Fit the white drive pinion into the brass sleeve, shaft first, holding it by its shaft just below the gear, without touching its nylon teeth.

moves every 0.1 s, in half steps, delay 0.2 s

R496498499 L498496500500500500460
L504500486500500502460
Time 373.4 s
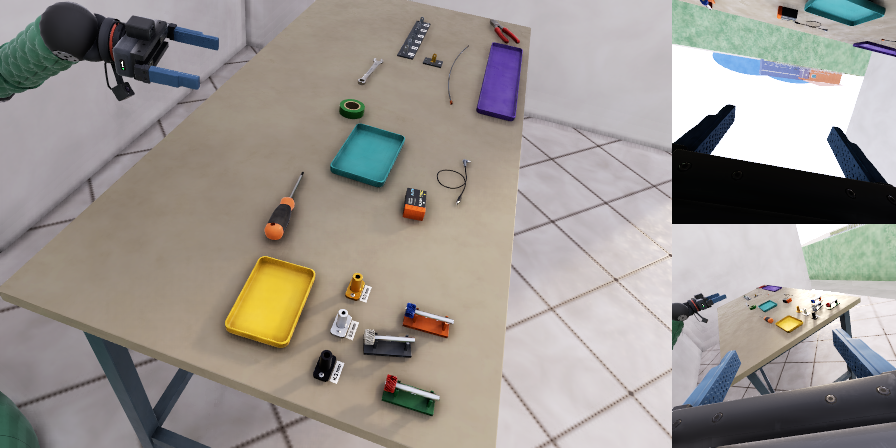C544 R410595262567516573572513432110e307688193 L457595434599510493508492599110e312651500

L517506470501498508460
L533514446500498514460
R498498498 L546522428499498518461
L551526419499498520500
L552526415499498522500
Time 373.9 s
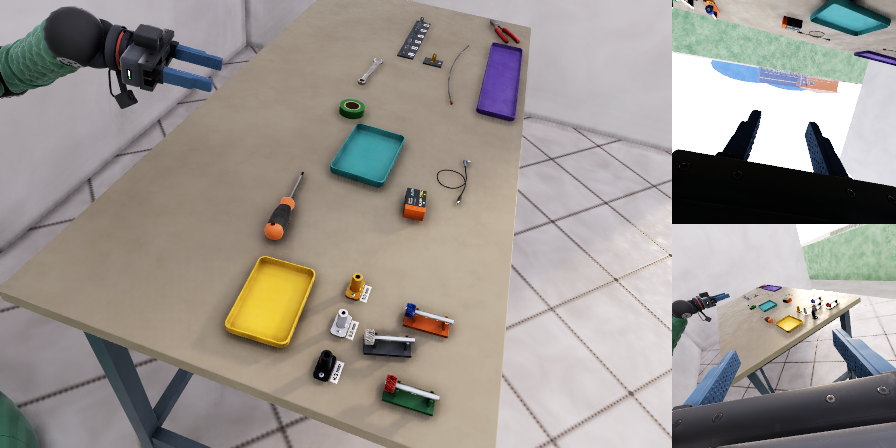C544 R410595262567516573572513432110e307688193 L464598424598519494507493599033e327644503

R496496499 L552528415499496522500
L551528417499496522500
L549528419499498520500
L546528422499498520500
L544528426499498520500
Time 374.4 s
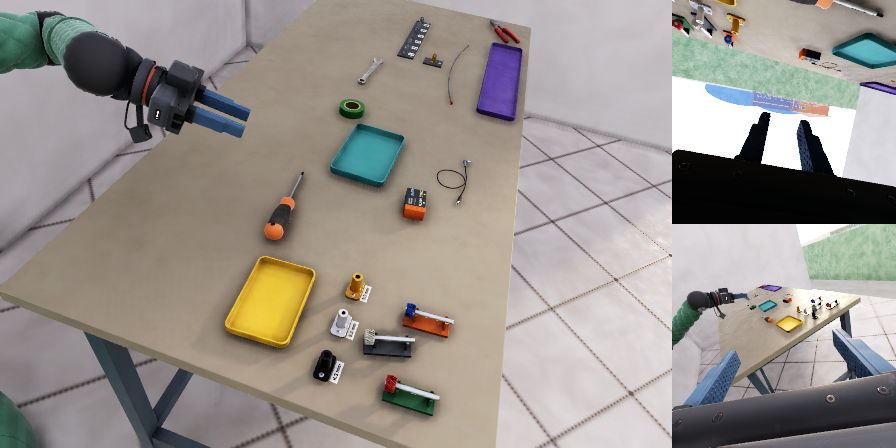C544 R410595262567516573572513431110e307688192 L478606403593537496506496600032e359619506

L541526431499498518500
L538524435499498518500
L536524435499498518500
L536524435499498518500
L539526433499498518500
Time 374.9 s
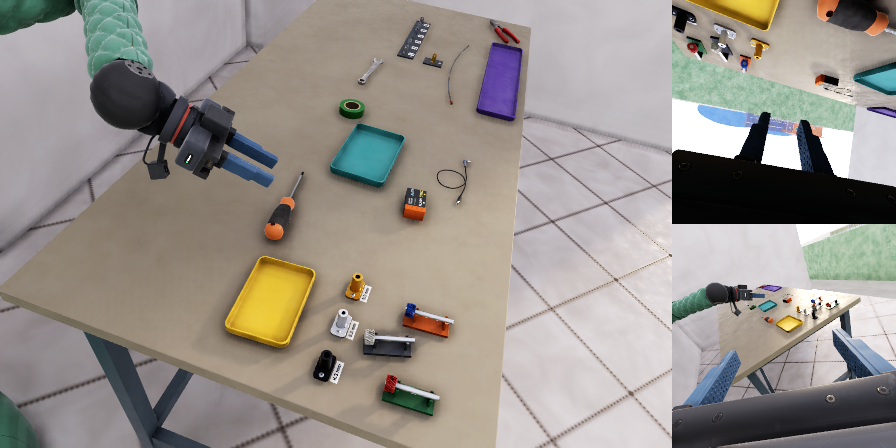C544 R410595262567516573572513431110e307688192 L490614385586551498504497600032e385582498

L542530427499498520500
L546532422499498520500
L547534420499498520500
L547536420499498522500e586428388
L547536418499498522500e582446385
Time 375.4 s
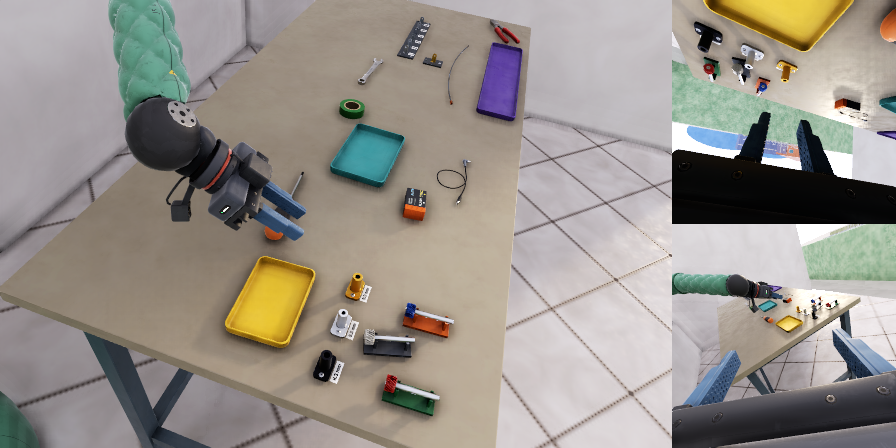C544 R410595262567516573572513431110e307688192 L502624367576565500502498600032e408549476

L544536424499498520500e574456386
L534528438498498516500e556456399
L520514461498500510500
L507502483
L499498496500500502500
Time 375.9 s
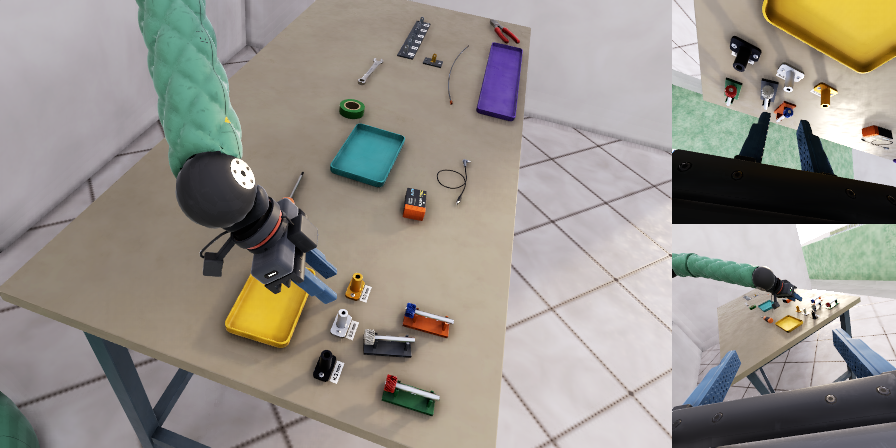C544 R410595262567516573572513432110e307688192 L513632349565576500500500600032e423538452

hold
hold
hold
L498496500
L496494501
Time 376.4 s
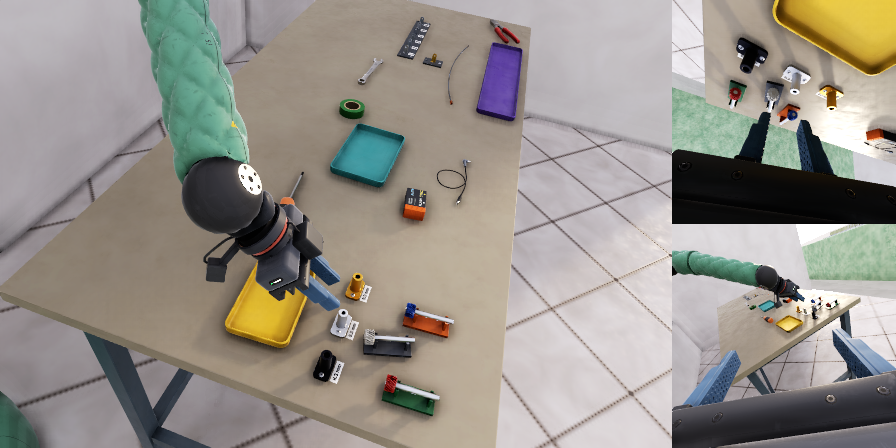C544 R410595262567516573572513431110e307688192 L513633349564577500500500600032e423537451

hold
L496494501
hold
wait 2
L520504491501500504500
L543514482500502510500
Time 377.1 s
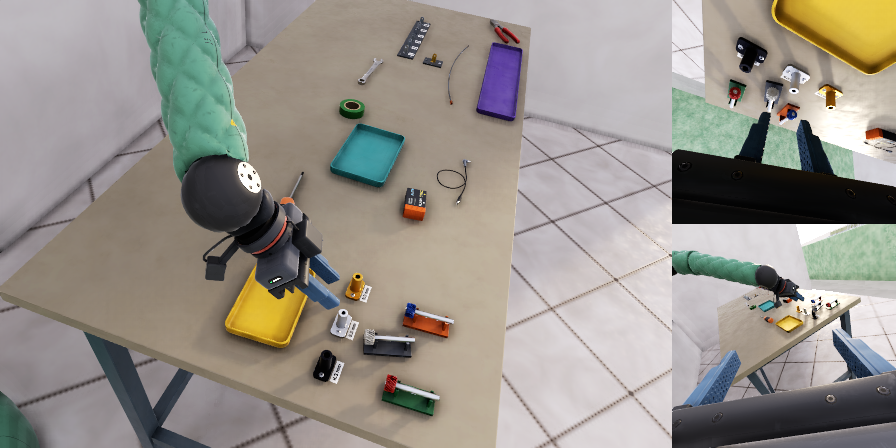C544 R410595262567516573572513432110e307688192 L512632349564577500500500600032e423537452

L565532474500502516500e545508430
R498498498 L575544473499502518500e550520423
L562546479500502516500e547526430
L538536490500502510500e534524453
L514516498
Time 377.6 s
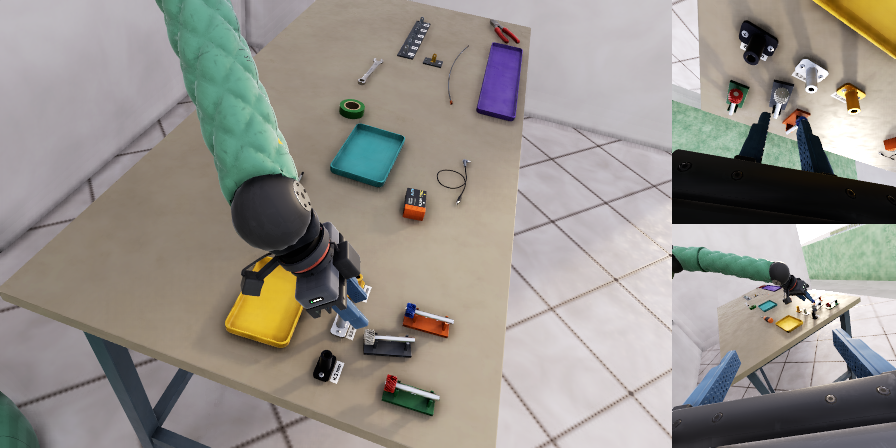C544 R410595262567516573572513432110e307688192 L527640344555584499501500600032e432539438

hold
R496496499 L496494499500500500500
hold
hold
hold
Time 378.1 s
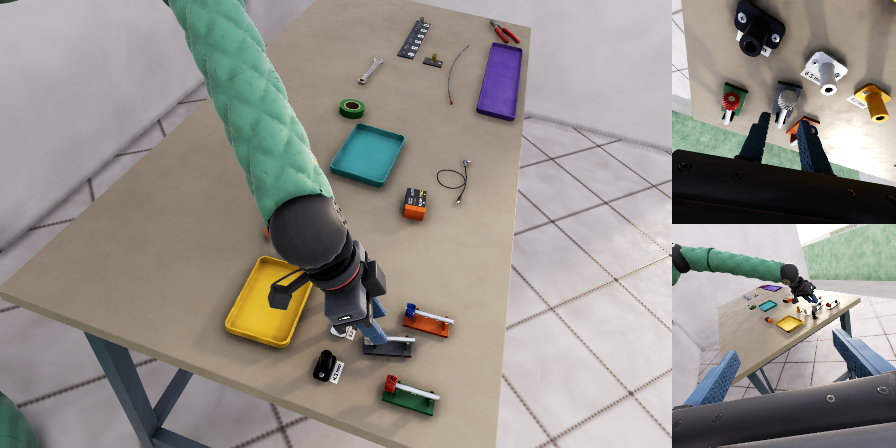C544 R410595262567516573572513431110e307688192 L530644344552586499502500600032e433540436

L498496500
R496498499 L502502500
L508512499
L512522498
L514524498
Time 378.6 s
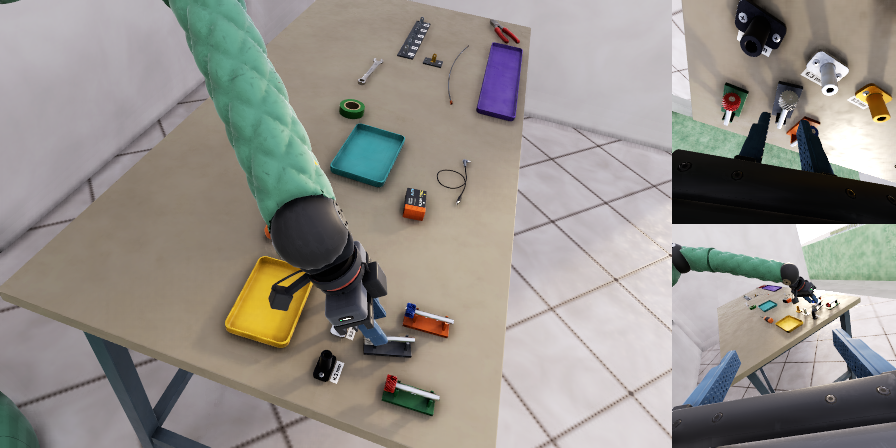C544 R410595262567516573572513432110e307688192 L531645344551586499502500600032e434541435

L512520500
L508512499
L502504500
hold
hold
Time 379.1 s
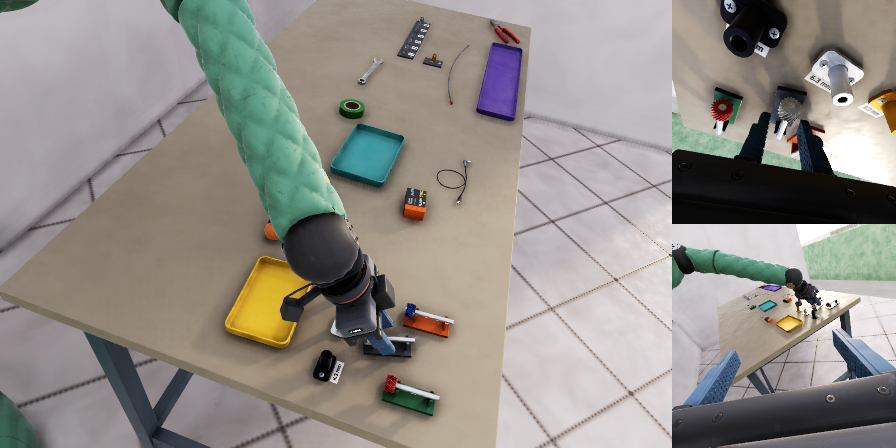C544 R410595262567516573572513432110e307688192 L534651344551586499502500600032e436543432

L498496500500500500474
hold
hold
L496496497
hold
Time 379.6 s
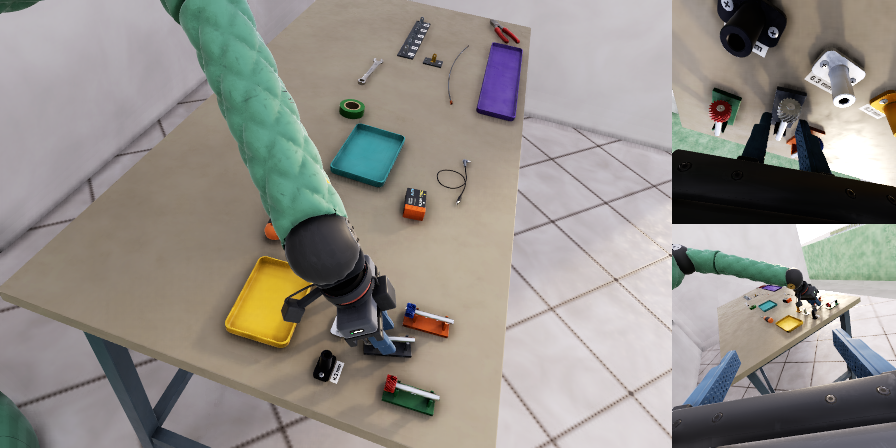C544 R410595262567516573572513431110e307688192 L534651344551586499502500600007e436543432

hold
L498496500500500500497
hold
hold
hold
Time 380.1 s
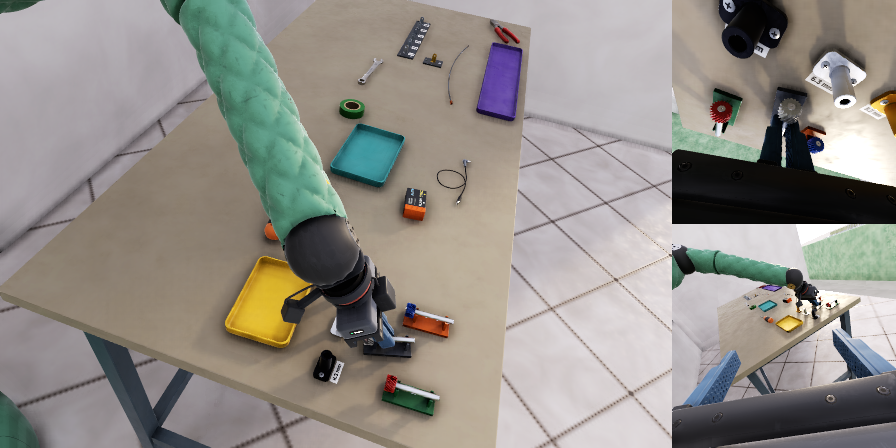C544 R410595262567516573572513432110e307688192 L534651344551586499502500600006e436543432

hold
hold
L496494497
hold
hold
hold
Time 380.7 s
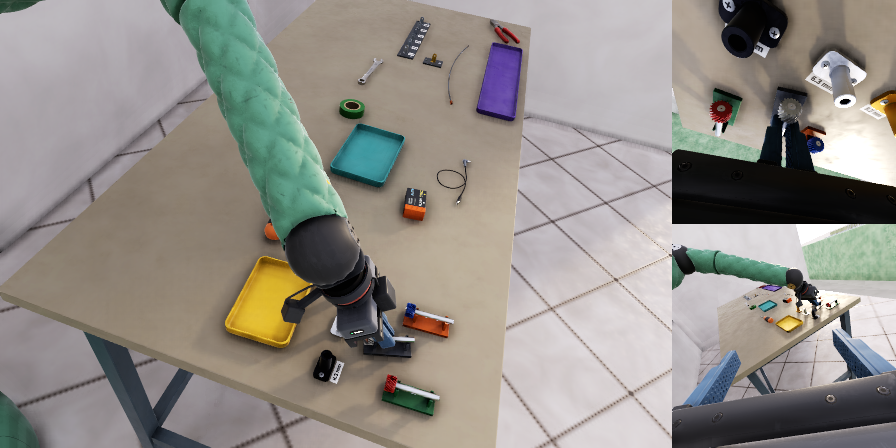C544 R410595262567516573572513432110e307688192 L534651343551586499502500600006e436543432

L498488500
L498478500
L496466501490490500500
L496460501478478501500
L495458503465466501500e491500519
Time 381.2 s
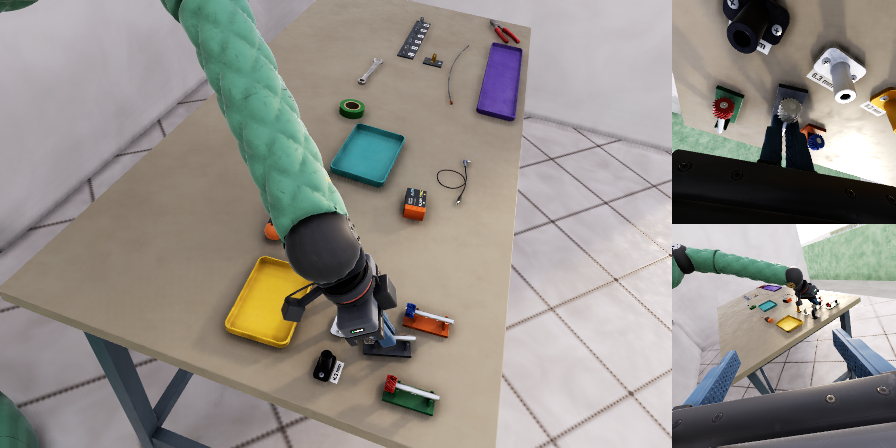C544 R410595262567516573572513432110e307688192 L534649343551586499501501600006e435542433

L497458506457456501500e489494517
L495458505451450503500e486500526
L493458507447448504500e484496528
L492460511449450504500e484492526
L492458515451450503500e483502532
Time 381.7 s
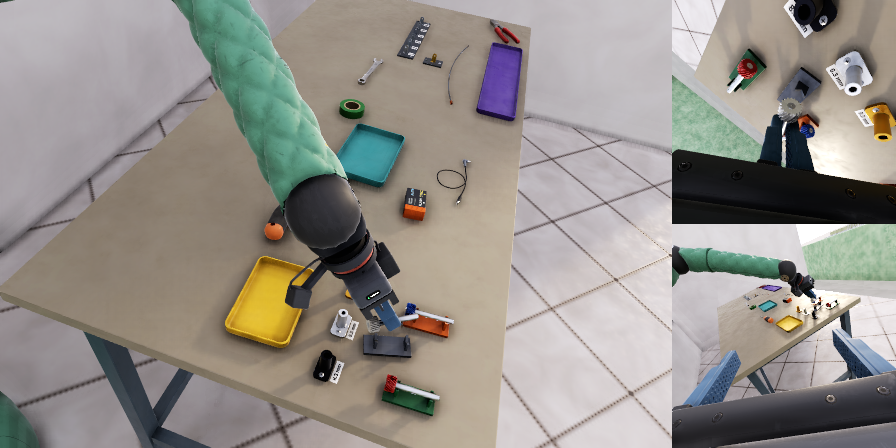C544 R410595262567516573572513432110e307688192 L534639344553584487466535588006e430540443

L489464519449450502500
L489466521449450502500
L488470524449450504500
L488470524449450504500
L486474528449450502500e480524539
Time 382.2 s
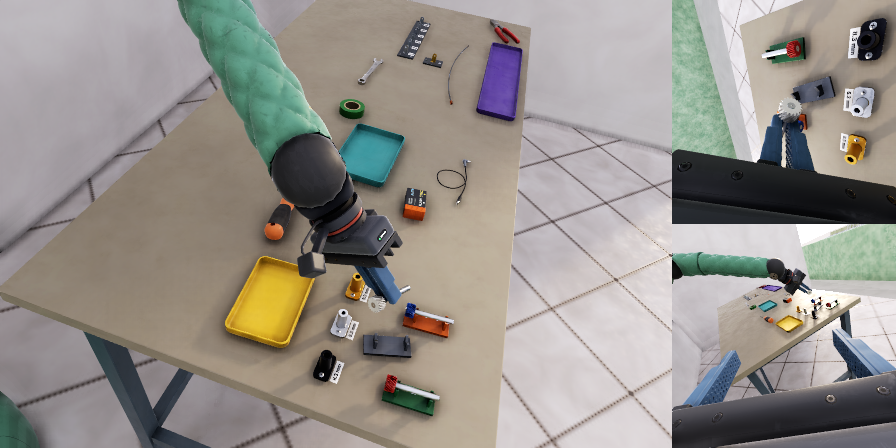C544 R410595262567516573572513432110e307688192 L532630350560576474433565536006e423544456

L485476530449448502500e480524537
L483478530449450502500e483526534
L485484532449450504500e483530534
L485488534449448504500e484526528
L483492534449448504500e486528524
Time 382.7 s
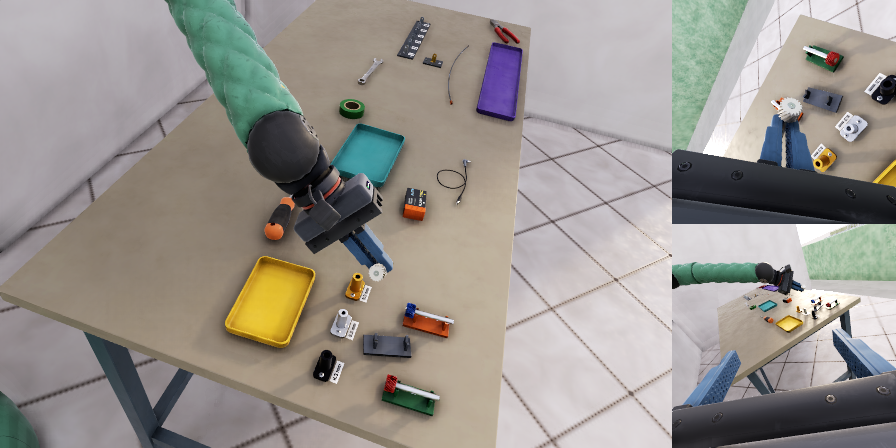C544 R410595262567516573572513432110e307688192 L529625357570566472429567479006e415552469

L485496534449450502500e489528521
L485502534449450502500e491524517
L485514532449448502500e499514504
L486520526449448502500e507508495
L489526517449448502500e517492480
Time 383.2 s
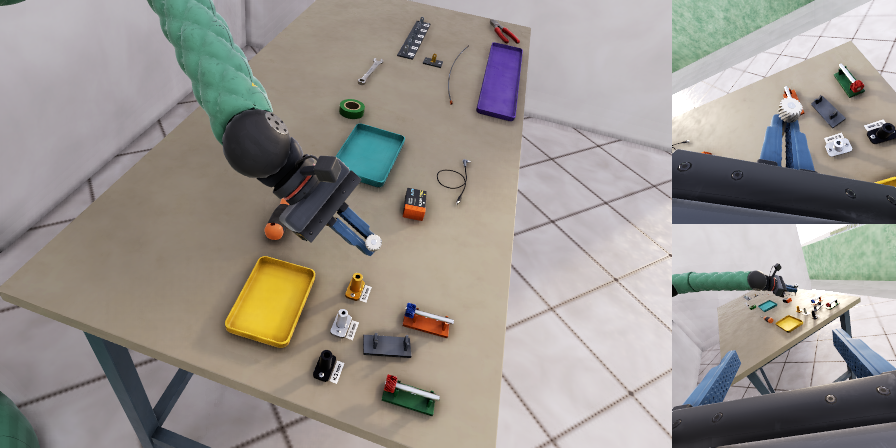C544 R410595262567516573572513432110e307688192 L525625366580556478450542425006e410559477

L492530513449450502500e522488475
L495528507457458501500e527488468
L495526503469470501500e525490471
L496518499484484502500e522490473
L496512499
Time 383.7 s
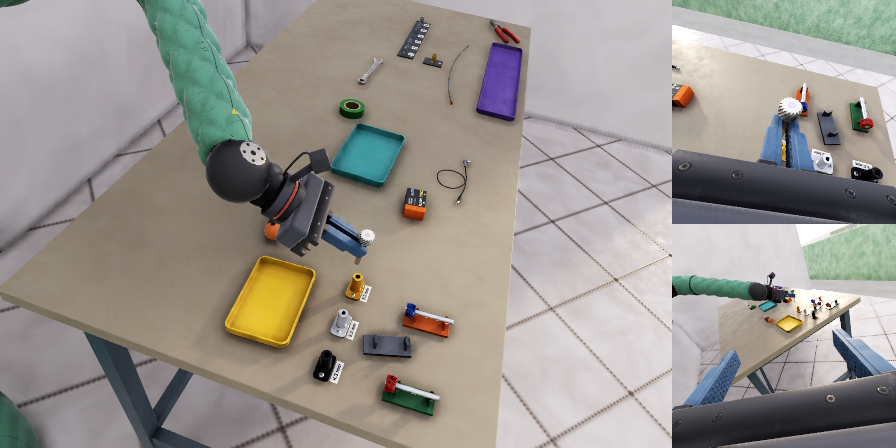C544 R410595262567516573572513432110e307688192 L524633370585551491487504401006e413557473

hold
hold
L498496500
hold
L498496500500500498500
